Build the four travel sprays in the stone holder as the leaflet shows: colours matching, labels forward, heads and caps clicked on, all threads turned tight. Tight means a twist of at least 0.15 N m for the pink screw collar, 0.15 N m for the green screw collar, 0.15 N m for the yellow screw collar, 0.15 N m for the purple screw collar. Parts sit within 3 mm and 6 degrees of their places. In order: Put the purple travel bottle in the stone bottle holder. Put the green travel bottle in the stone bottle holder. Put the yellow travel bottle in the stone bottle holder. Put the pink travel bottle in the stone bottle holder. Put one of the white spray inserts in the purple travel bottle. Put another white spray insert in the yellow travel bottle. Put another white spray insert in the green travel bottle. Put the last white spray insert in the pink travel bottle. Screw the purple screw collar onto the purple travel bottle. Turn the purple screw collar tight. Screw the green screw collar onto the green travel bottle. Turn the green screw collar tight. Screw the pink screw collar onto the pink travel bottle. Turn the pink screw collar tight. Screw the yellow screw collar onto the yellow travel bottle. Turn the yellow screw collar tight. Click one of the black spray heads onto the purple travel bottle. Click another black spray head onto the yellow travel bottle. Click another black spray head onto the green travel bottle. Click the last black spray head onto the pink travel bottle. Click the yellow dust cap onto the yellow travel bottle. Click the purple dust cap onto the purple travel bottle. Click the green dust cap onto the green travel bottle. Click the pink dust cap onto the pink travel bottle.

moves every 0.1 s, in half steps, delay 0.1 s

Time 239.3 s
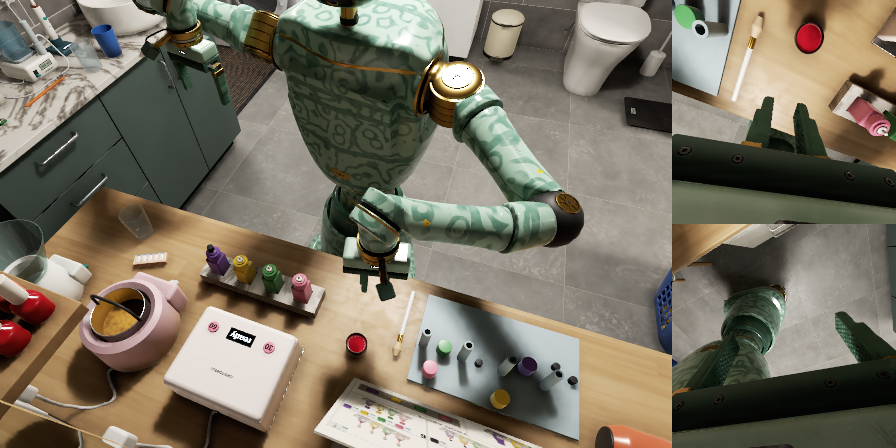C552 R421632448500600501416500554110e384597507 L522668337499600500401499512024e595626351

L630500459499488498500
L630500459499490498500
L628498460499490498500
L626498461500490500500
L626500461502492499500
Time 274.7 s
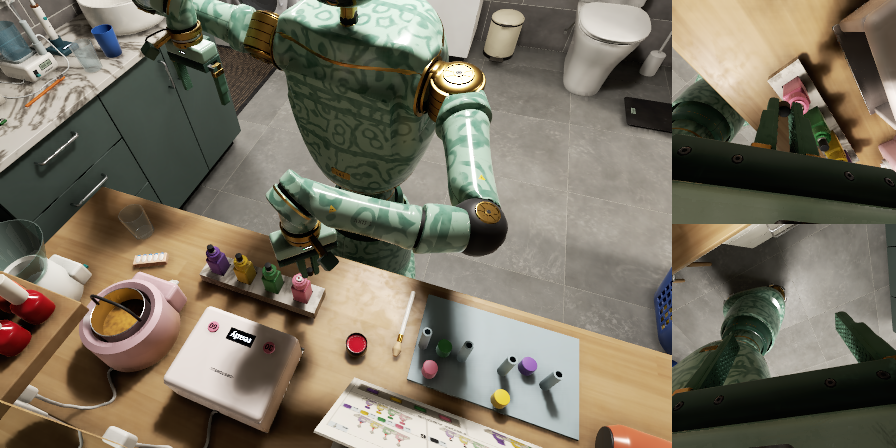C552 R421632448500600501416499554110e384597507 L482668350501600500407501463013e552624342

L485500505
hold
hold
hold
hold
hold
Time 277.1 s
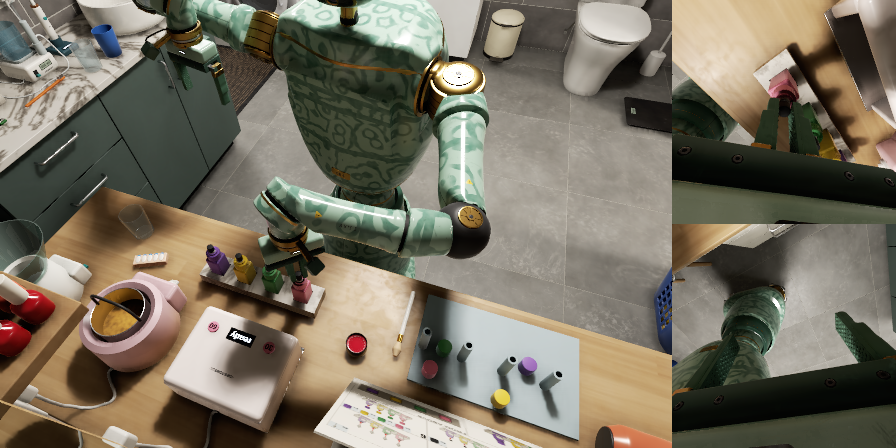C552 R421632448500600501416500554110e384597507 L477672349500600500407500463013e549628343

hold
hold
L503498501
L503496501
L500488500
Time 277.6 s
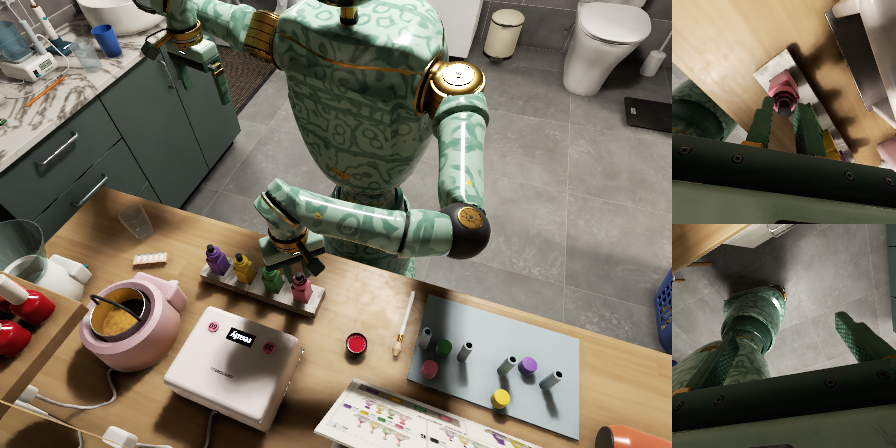C552 R421632448500600501416500554110e384597507 L478673349500600500407500463024e549628343

L500480500
L501480502
L503488501
hold
L500498500
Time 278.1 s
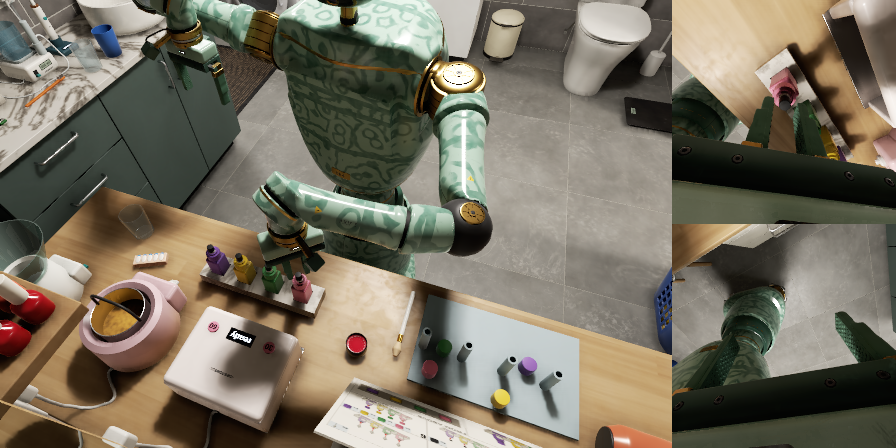C552 R421632448500600501416500554110e384597507 L478669349500600500407500463024e549625342

L500498500500500500482
hold
hold
L501500502
hold
L501504502
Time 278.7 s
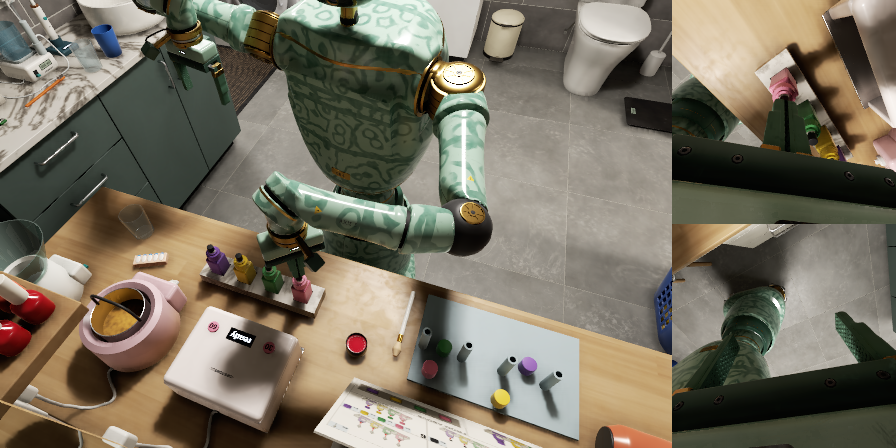C552 R421632448500600501416500554110e384597507 L478669349500600500407500463002e549625342

L500508500
L500508500
L500506500
L501504502
hold
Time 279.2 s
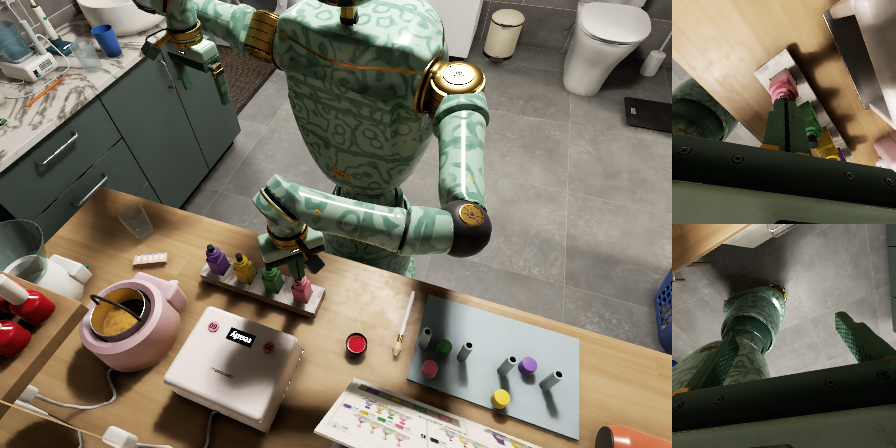C552 R421632448500600501416500554110e384597507 L477670349500600500407500463002e549626343

hold
L502508499
L503514501
L503518501
L502522499
hold
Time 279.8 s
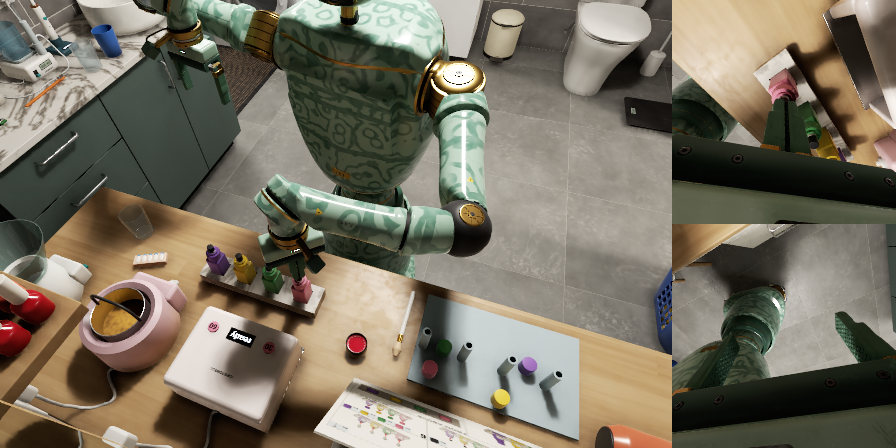C552 R422632448500600501416500554110e384597507 L477671349499600499407499463002e549627343

hold
L503512501
L503504501
hold
hold
hold
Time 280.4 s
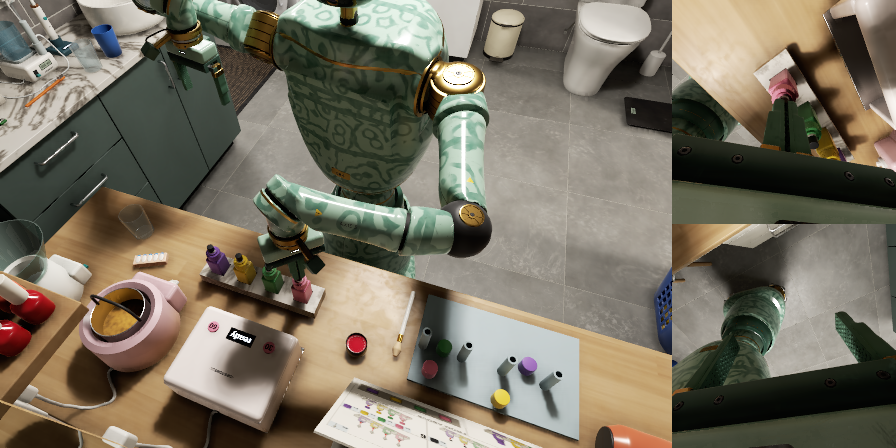C552 R421632448500600501416500554110e384597507 L478671349500600500407500463002e549626343

hold
L500492500
L504482499
L516482492
L532490484
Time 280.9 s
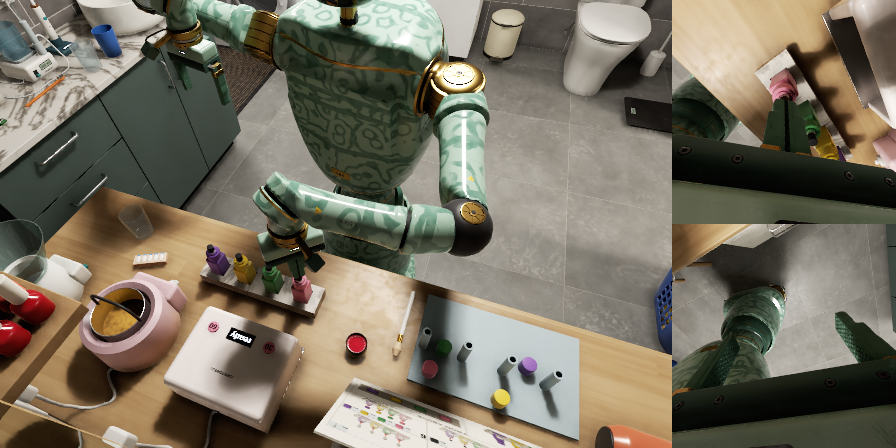C552 R421632448500600501416500554110e384597507 L479668349500600500407500463002e550624342

L555498469
L576500457500500500535e577512500
L595500446
L606500440
L610500439
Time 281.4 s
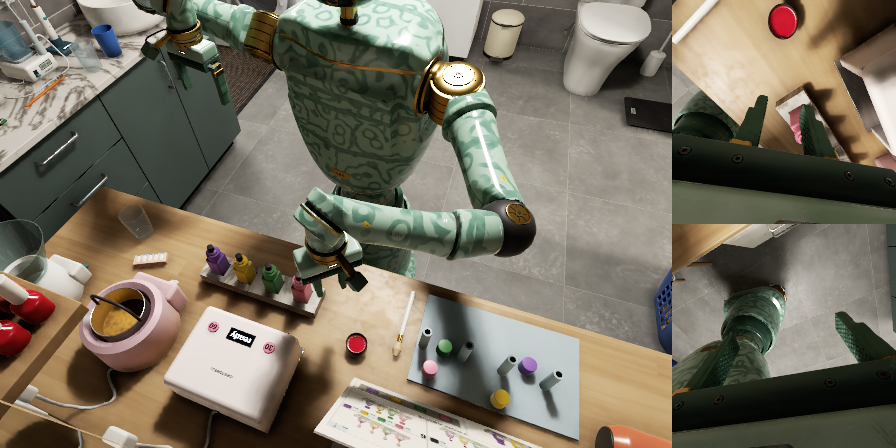C552 R421632448500600501416500554110e384597507 L500668336499600500407499463037e571626343

L610500439
L609498437
L610500439501500497500
L610500439
L610500439
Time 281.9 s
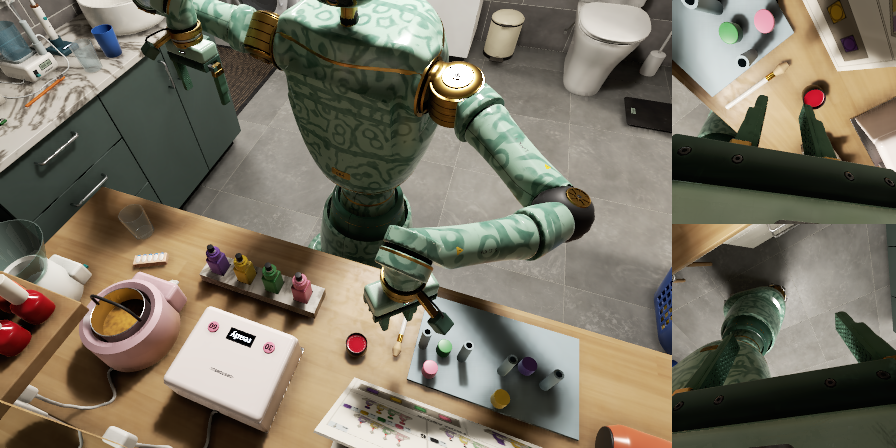C552 R421632448500600501416500554110e384597507 L526668321500600500407500463037e590626349

L610498439
L608498440
L608500440
L604506441
L593522447
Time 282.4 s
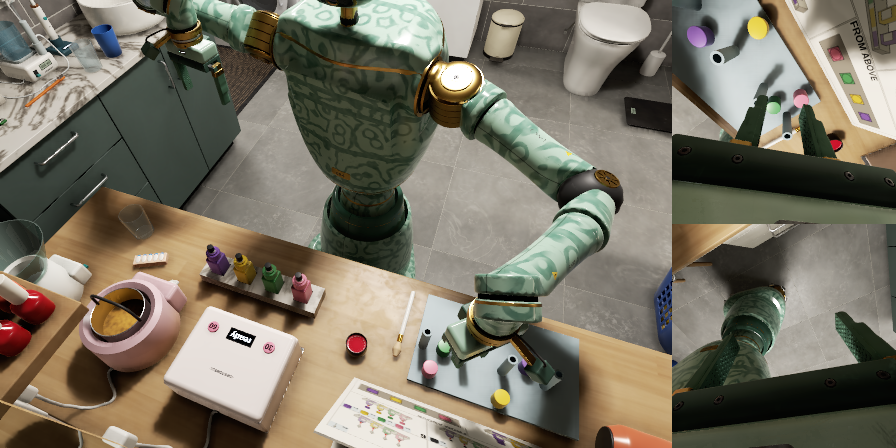C552 R421632448500600501416500554110e384597507 L558669302500600500407500463037e605624357

L578538457
L553542470
L532534482
L512518493
L502506499
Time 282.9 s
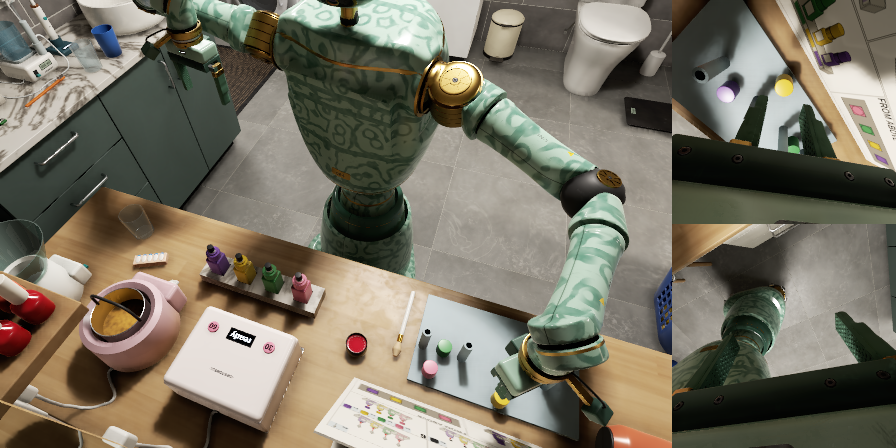C552 R421632448500600501416500554110e384597507 L572677295500600500407500463037e606626358

hold
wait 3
L498498501
hold
hold
hold
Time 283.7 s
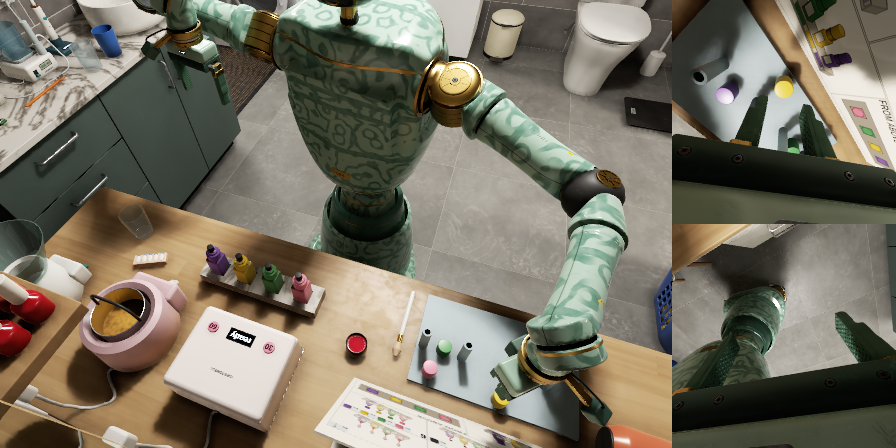C552 R421632448500600501416500554110e384597507 L571677295500600500407500463037e606626358

L500508500
L499520503
L499538503
L501554502
L500562500
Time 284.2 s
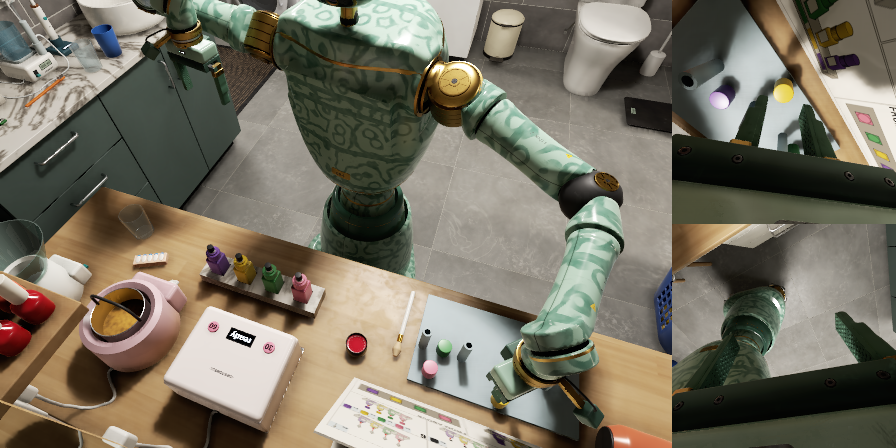C552 R421632448500600501416500554110e384597507 L571685295500600500407500463037e606629359

L500558500
L503544501
L501526502
L500512500
hold
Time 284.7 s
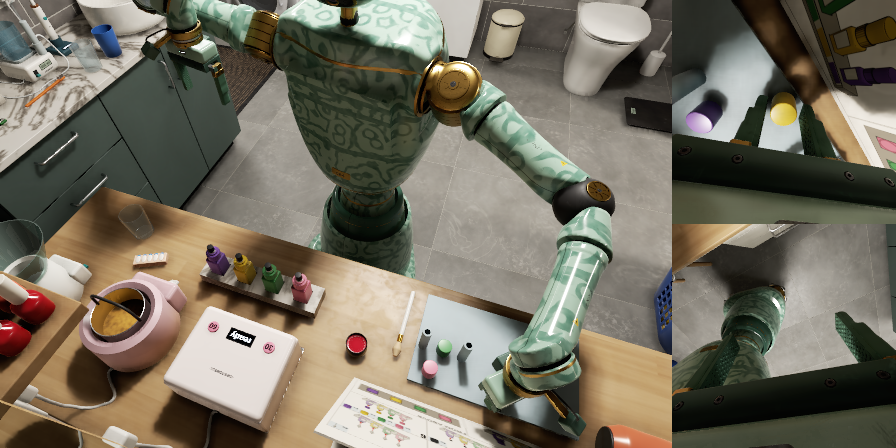C552 R421632448500600501416500554110e384597507 L571695295500600500407500463037e605632359

hold
L501498502500500500463
hold
hold
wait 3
L495480504
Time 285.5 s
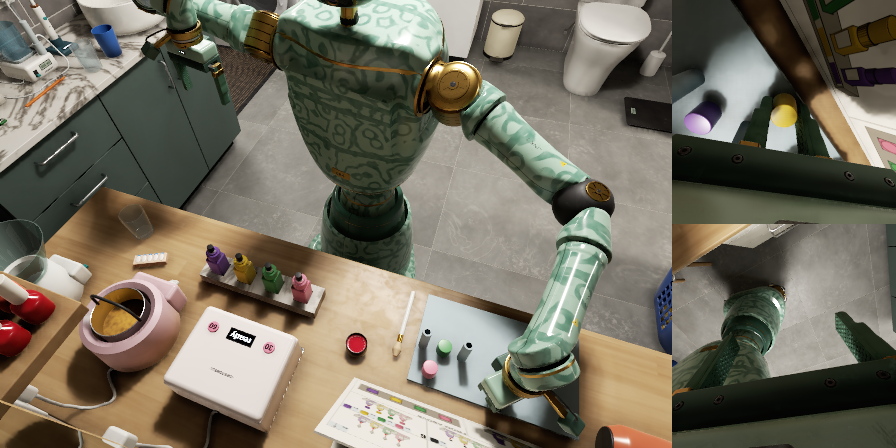C552 R421632448500600501416500554110e384597507 L571696295500600500407500463027e605632359

L486460507
L464432519
L443410529
L420398542
L402400553
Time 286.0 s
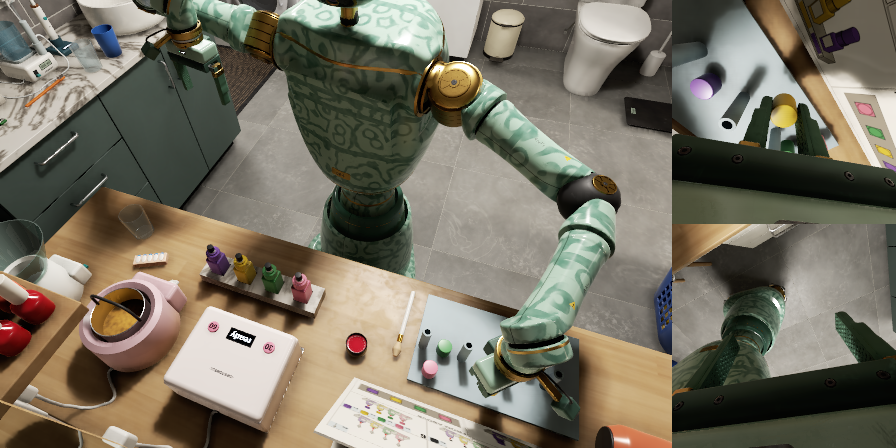C552 R421632448500600501416499554110e384597507 L564682299500600499407500463027e606628358

L391420559
L388446560
L386472561
L386490561
L384498561501500502500
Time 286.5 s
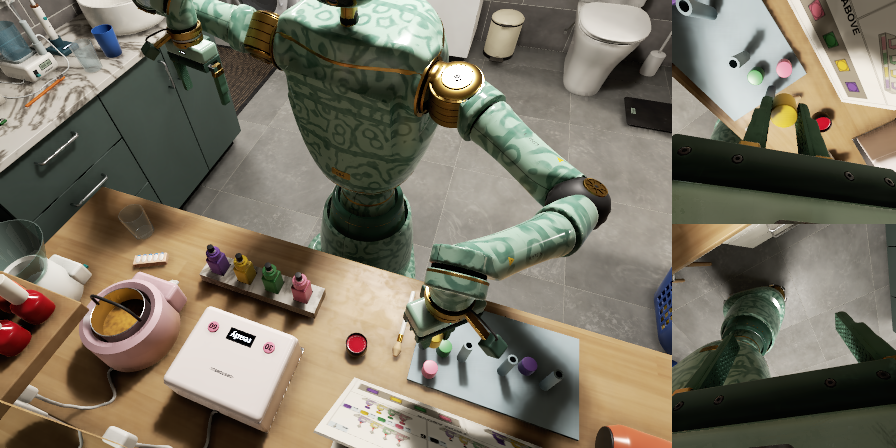C552 R421632448500600501416499554110e384597507 L536664314501600500407500463027e596625351

L387500563
L388500562
L388498562
L386498561
L388500560
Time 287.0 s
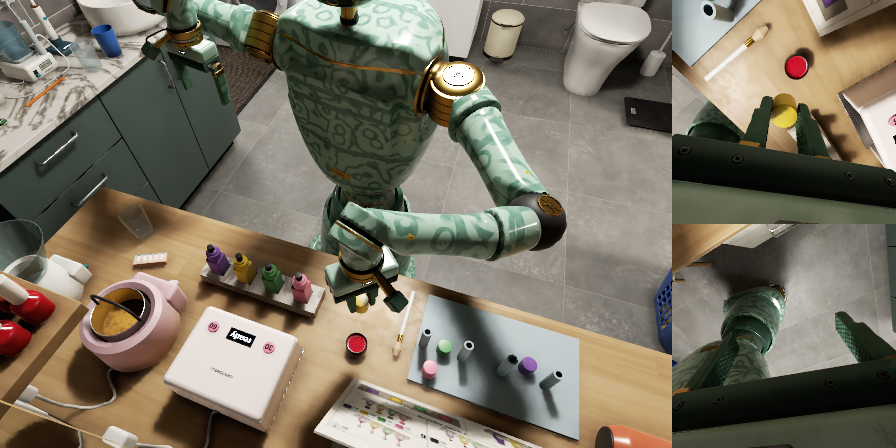C552 R421632448500600501416499554110e384597507 L505664331501600500407500463027e575624343

L390500561
L388498562
L388498562
L388498562
L390498559e393500528
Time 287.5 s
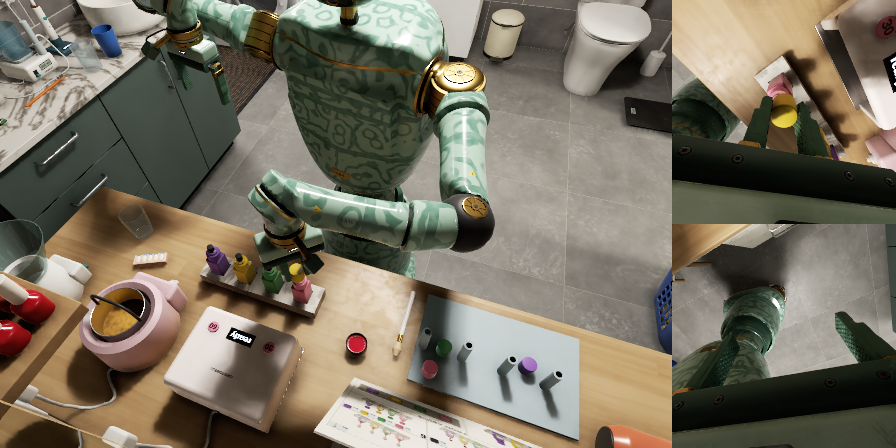C552 R421632448500600501416499554110e384597507 L475664347501600500407501463027e546622343

L391498559e392502537
L405500554
L420500544
L444500529
L468500518
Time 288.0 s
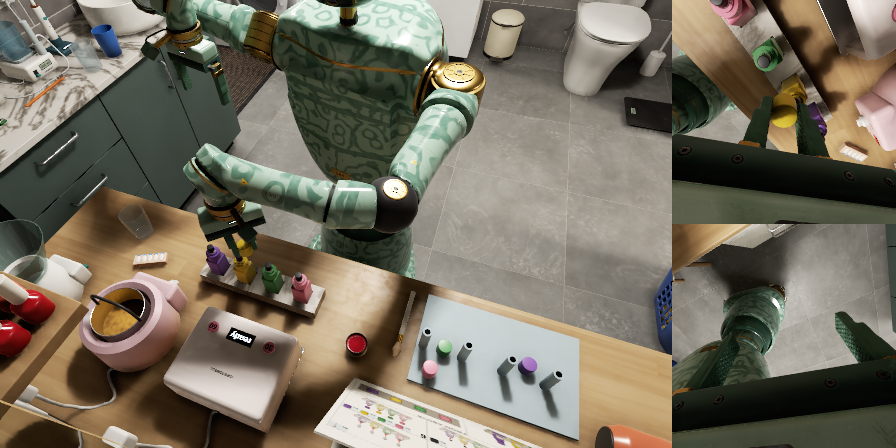C552 R421632448500600501416499554110e384597507 L448664362501600500407501463027e519620352

L486498507
hold
hold
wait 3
L503500501
hold
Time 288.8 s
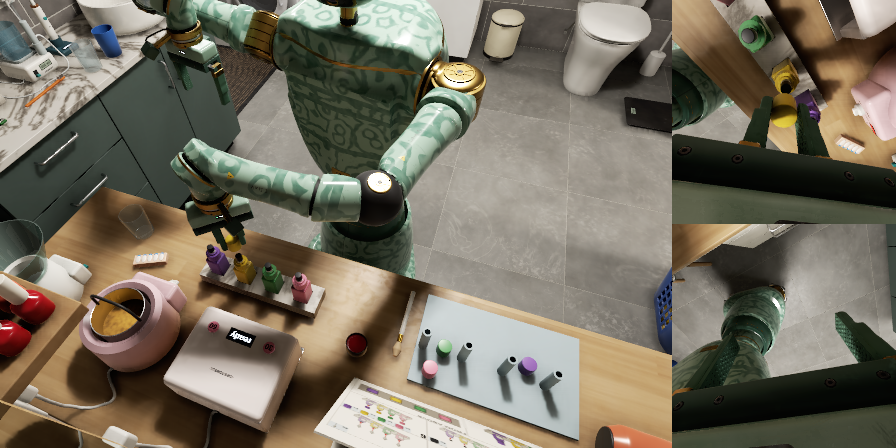C552 R421632448500600501416500554110e384597507 L444664364500600500407500463027e515620355

hold
hold
L502510495
L505520490
L504526488
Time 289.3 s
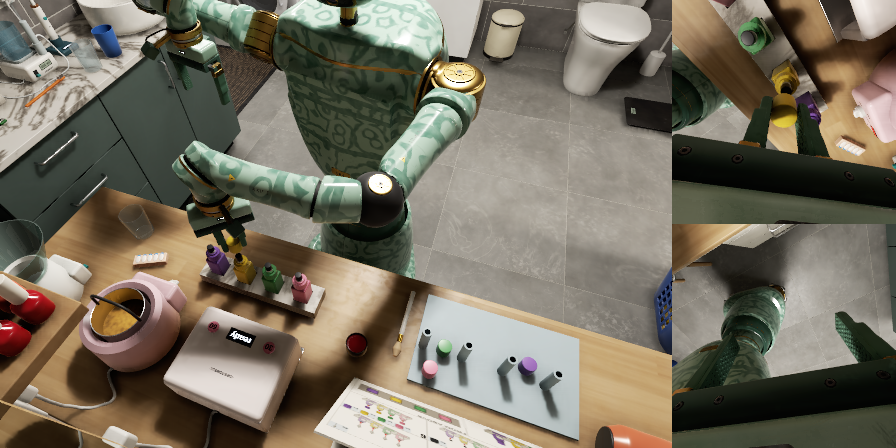C552 R421632448500600501416500554110e384597507 L444667363500600500407500463027e515622355

L503526490
L504522494
L503516497
L502510499
L500508500
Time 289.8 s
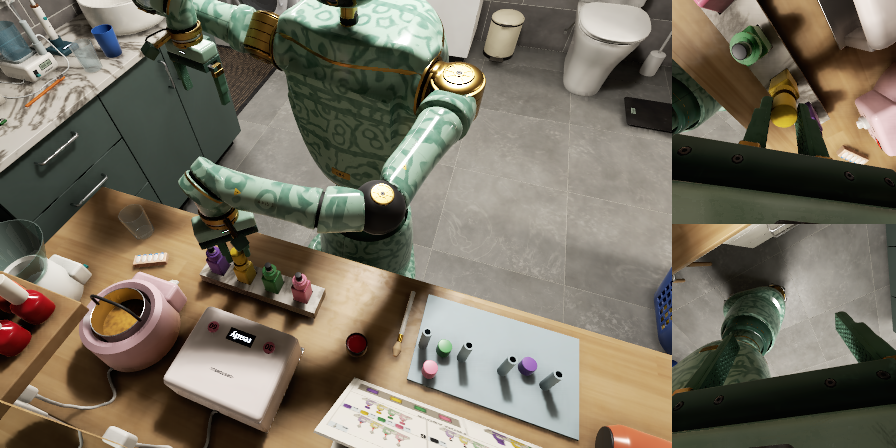C552 R421632448500600501416500554110e384597507 L445672362500600500407500463027e516626354

L500506500
hold
L501502502
L501504502
hold
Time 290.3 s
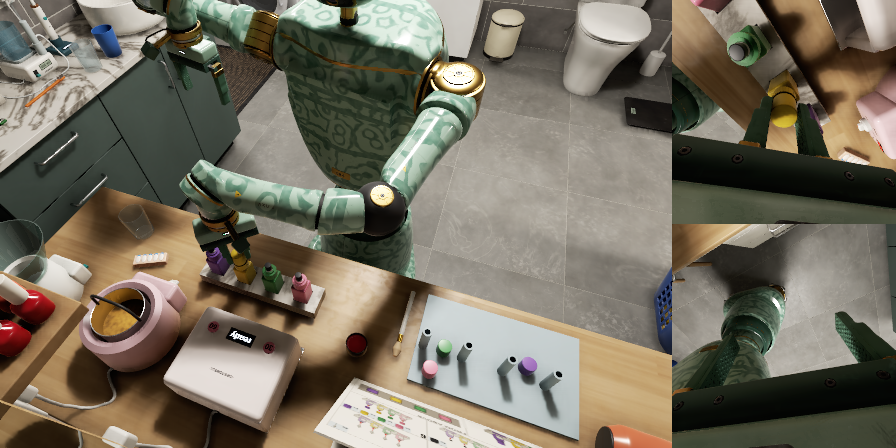C552 R421632448500600501416500554110e384597507 L445673362500600500407500463027e516627354

hold
L502506499
L502510499
L502514499
L502516499
L500516500
L500514500
L500508500
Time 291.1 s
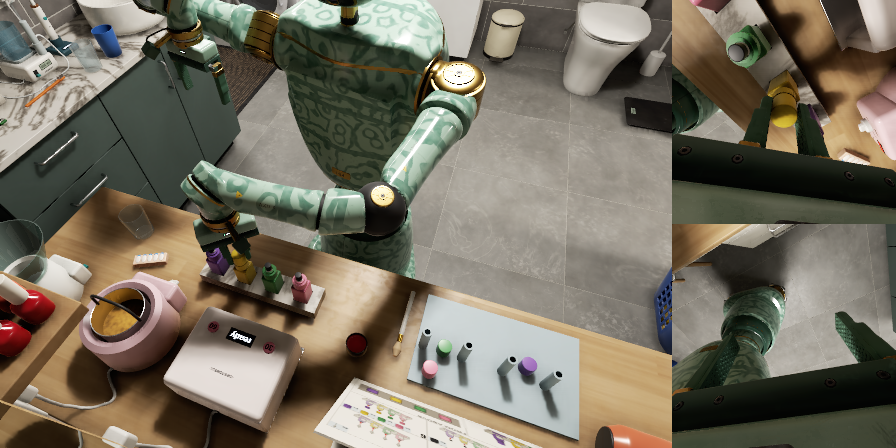C552 R422632448500600501416500554110e384597507 L445674362500600500407500463027e516627355

L502502499
L503494501
L501490502
L501490502
hold
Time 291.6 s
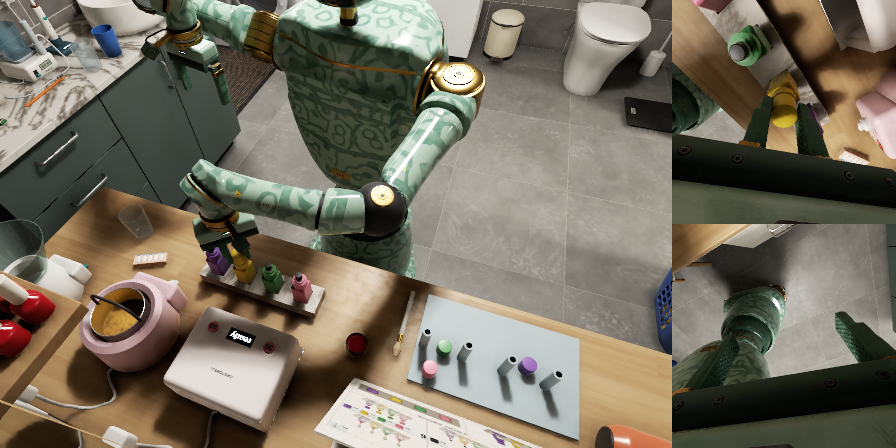C552 R421632448500600501416500554110e384597507 L445672362500600500407500463027e516626354

hold
hold
L500504500
L500510500500500500510
hold
hold
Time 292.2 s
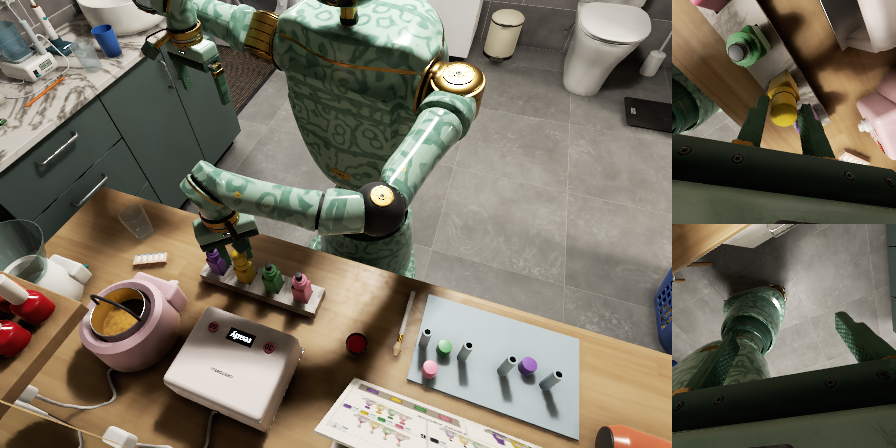C552 R421632448500600501416500554110e384597507 L445674362500600500407500463037e516627354

hold
L503496501
L502482499
L500466500
L501464502
L504470501
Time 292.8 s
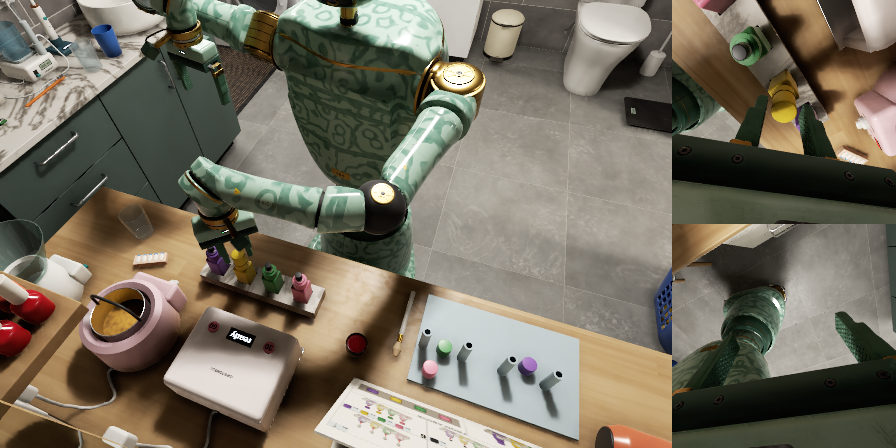C552 R421632448500600501416500554110e384597507 L445669362500600500407500463037e516623354

L517482494
L534494488500498500500
L560498478
L583500472500496500500e580508462
L604500464500494500500e601508461
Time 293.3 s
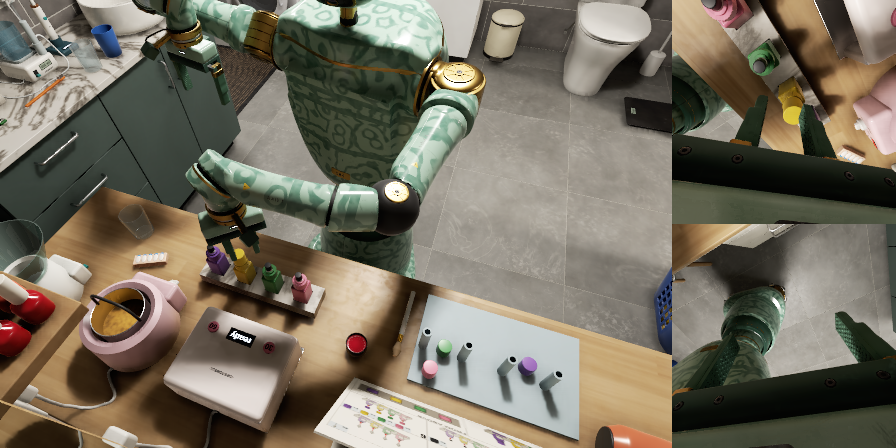C552 R421632448500600501416500554110e384597507 L454666358500600500408499462037e528622348

L617500458502494499500e613504465
L623498457502492499500e620502473
L623500457501490497500e620502484
L621500458501490497500
L621500458501488497500
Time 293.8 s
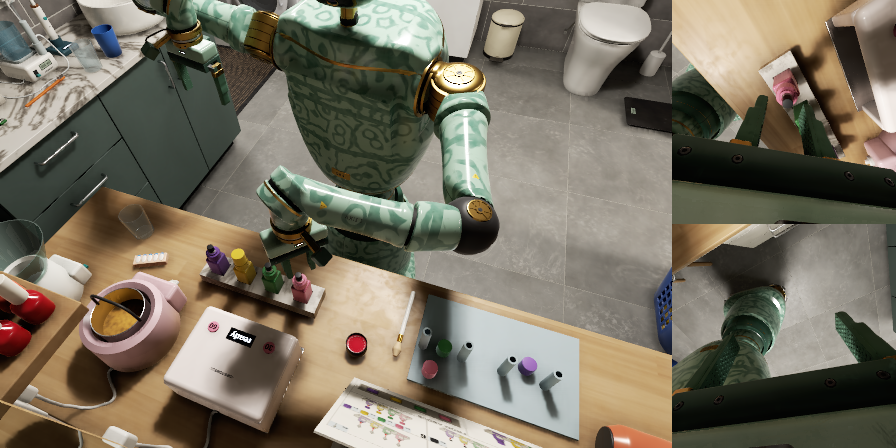C552 R421632448500600501416500554110e384597507 L482666348499600500410499456037e554623342

L623500457501486497500
L625500457499486498500
L623500457499486498500
L623500457502484499500
L623500457502484499500
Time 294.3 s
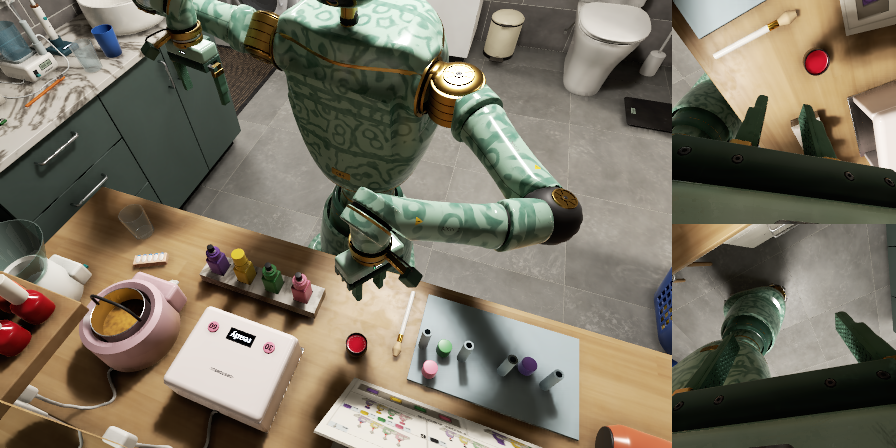C552 R421632448500600501416500554110e384597507 L515666336499600499416499445037e586623347

L623498457499486498500
L623500457499488498500
L623500457499488498500
L623500457501488497500
L621500458501490497500
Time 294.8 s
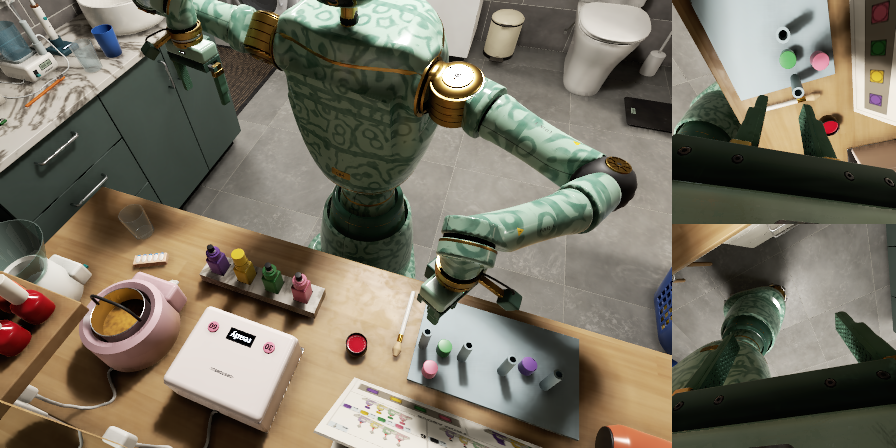C552 R421632448500600501416500554110e384597507 L548666324499600500424499435037e610620361

L621502458499492498500
L619508459500494500500
L604528464500494500500
L587548470
L561548480497498499500
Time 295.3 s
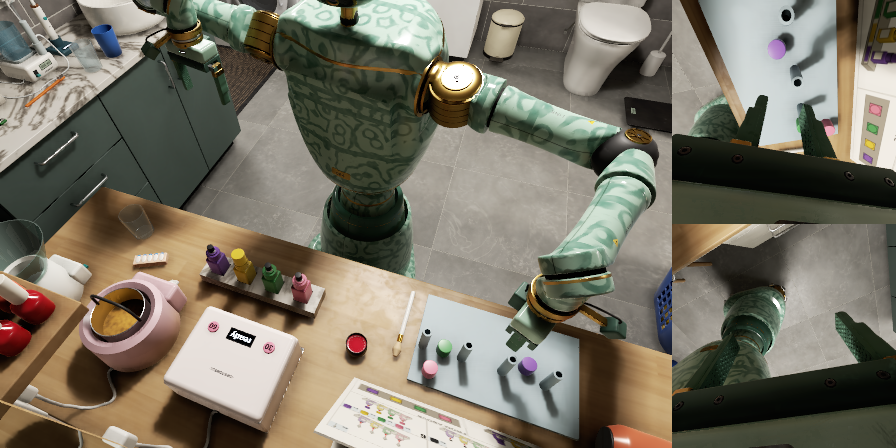C552 R421632448500600501416500554110e384597507 L581671312499600501430500429037e621616373

L536536489497498499500
L515518495
hold
hold
hold
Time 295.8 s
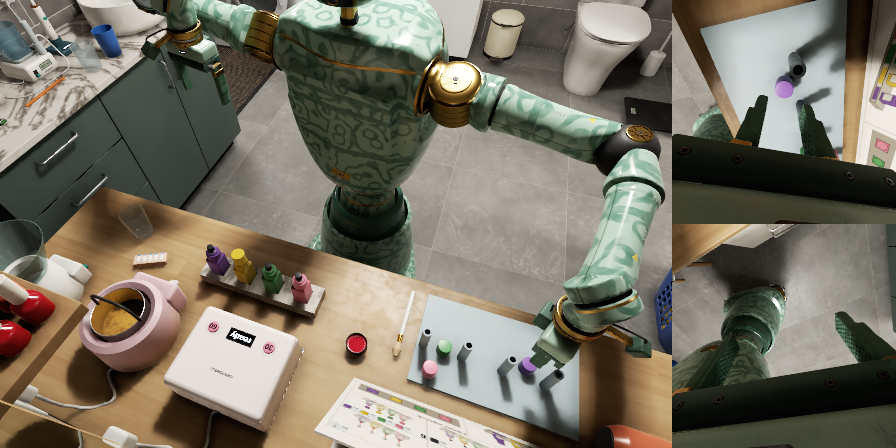C552 R421632448500600501416500554110e384597507 L588677310500600500430500428037e622616374

hold
hold
hold
L498500501
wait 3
L501508502
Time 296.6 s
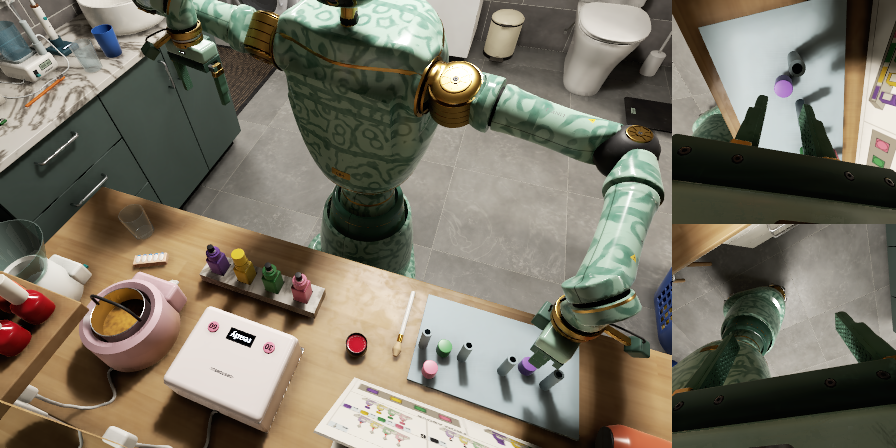C552 R421632448500600501416499554110e384597507 L588677310500600500430500428037e622616374

L499520503
L499538503
L500554500
L502562499
L500558500
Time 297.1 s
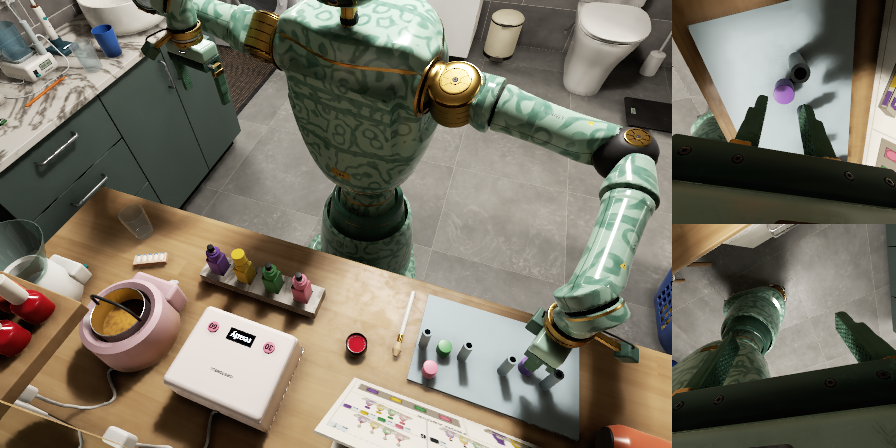C552 R421632448500600501416500554110e384597507 L588687310500600500430500428037e621618372

L501542502
L501526502
L501512502
hold
hold
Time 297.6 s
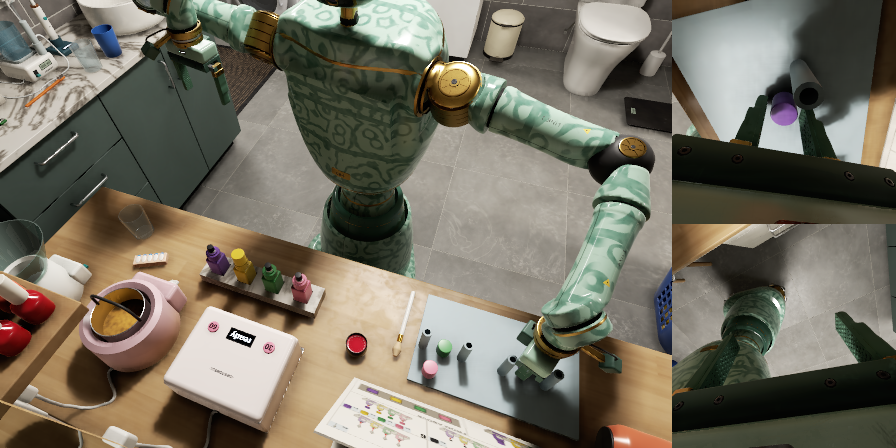C552 R421632448500600501416500554110e384597507 L588696310500600500430500428037e620619372

L500498500500500500463
hold
hold
hold
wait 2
L500482500
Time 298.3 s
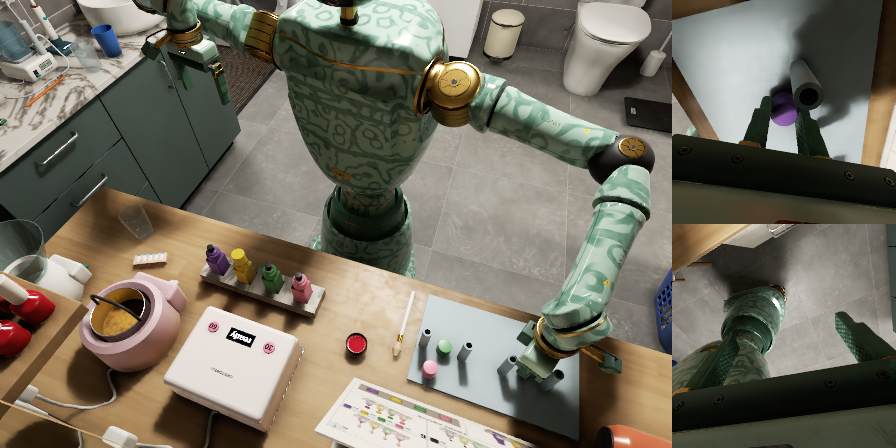C552 R421632448500600501416500554110e384597507 L588695310500600500430500428027e620619372

L500458500
L501428502
L497404503
L481394507
L462400514
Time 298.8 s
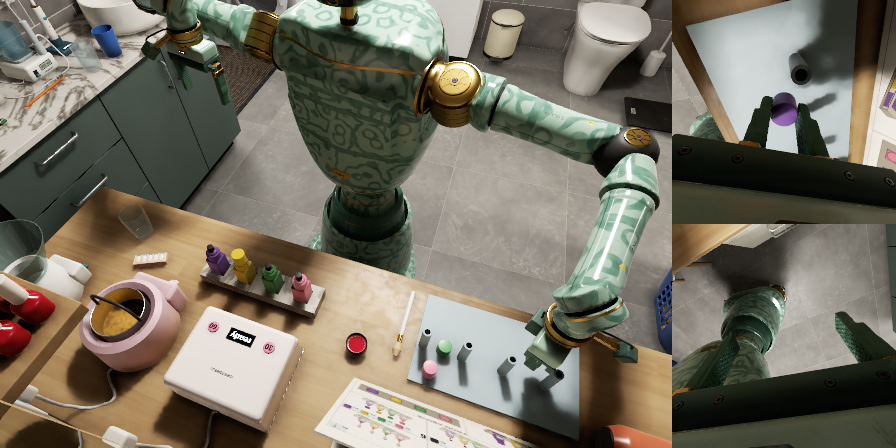C552 R421632448500600501416499554110e384597507 L588681310500600499430499428027e622617374

L434424524
L409452531
L388478538
L378492544
L374498546e454512451
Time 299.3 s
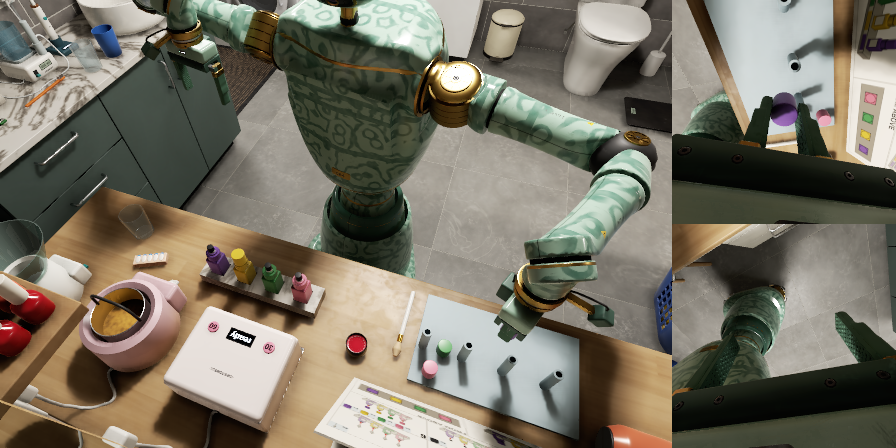C552 R421632448500600501416499554110e384597507 L568664317500600500430500428027e618618369

L374500546e442510445
L376498545
L376500545
L376500545
L376500545
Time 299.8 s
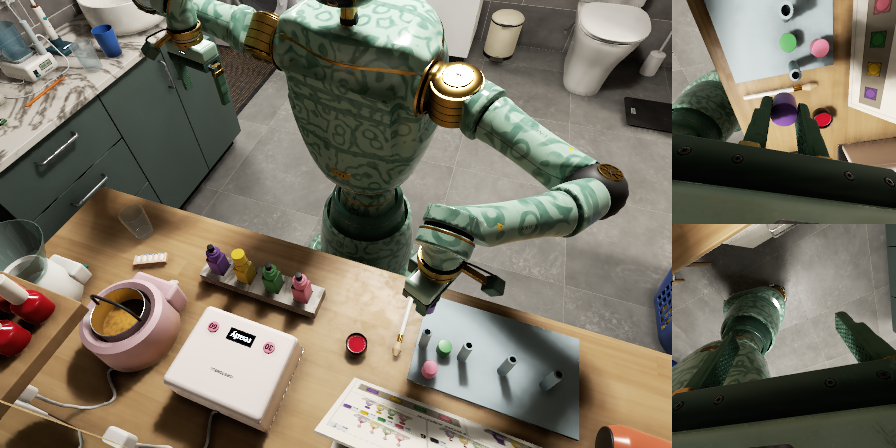C552 R421632448500600501416499554110e384597507 L531664331501600500430501428027e596622351

L376500545499500503500
L376498545
L377498547
L377500547
L376500545
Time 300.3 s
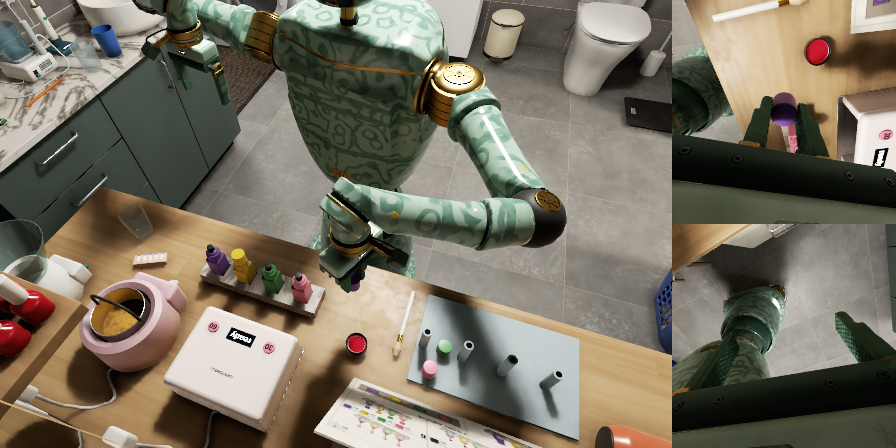C552 R421632448500600501416499554110e384597507 L498664343501600500430500428027e566621342

L376498545
L376498545e374502512
L376500545
L376500545
L376498545
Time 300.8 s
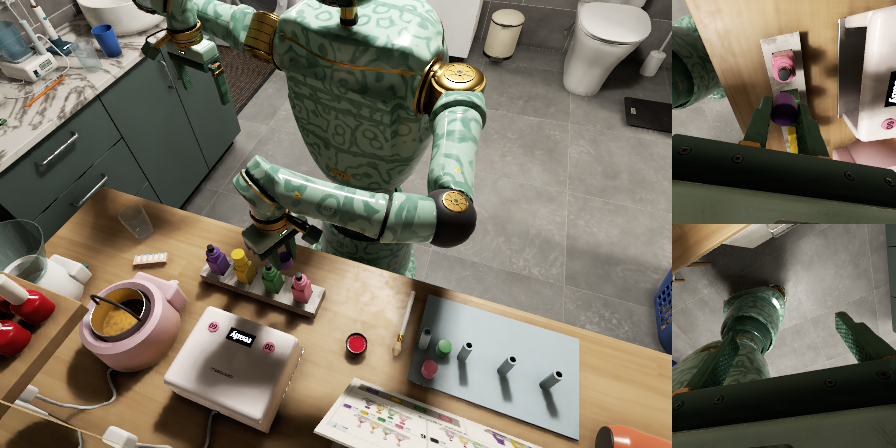C552 R421632448500600501416499554110e384597507 L465664355501600500430501428027e531619346

L378498544
L380500546
L393500539
L410500533
L438500523
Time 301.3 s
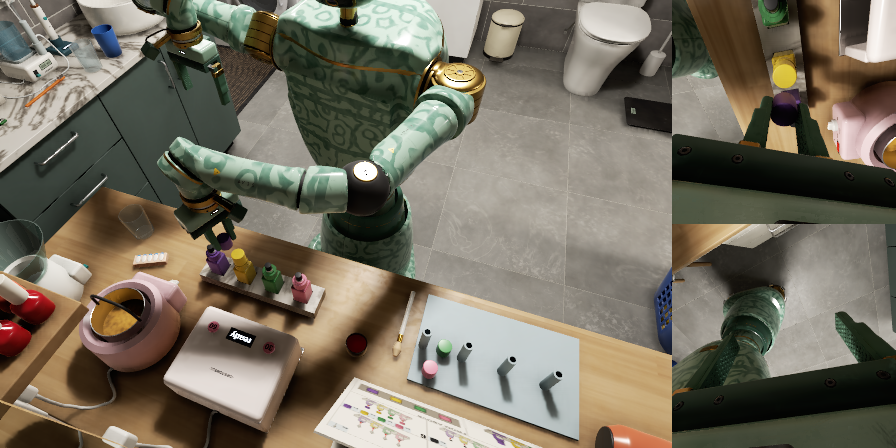C552 R421632448500600501416499554110e384597507 L436664366501600500430501428027e507618361

L462500512
L482500502501500502500
L496500499
hold
hold
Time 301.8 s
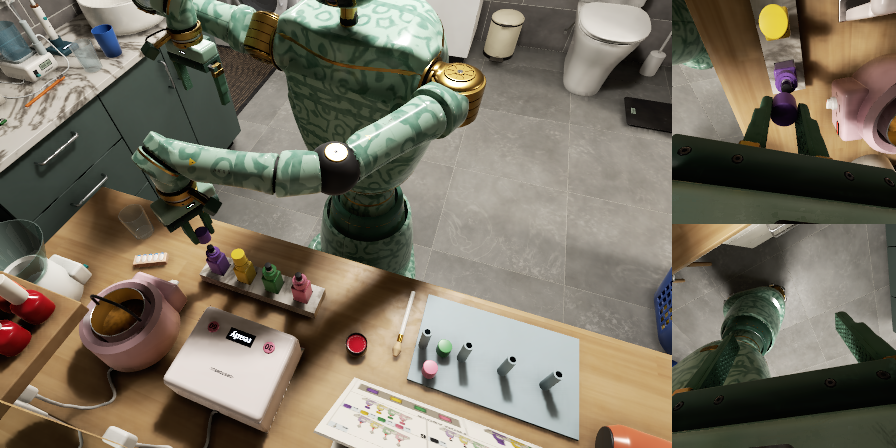C552 R421632448500600501416499554110e384597507 L426664370500600500430500428027e498618370

hold
hold
L502498499
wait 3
L505510496
L508522493
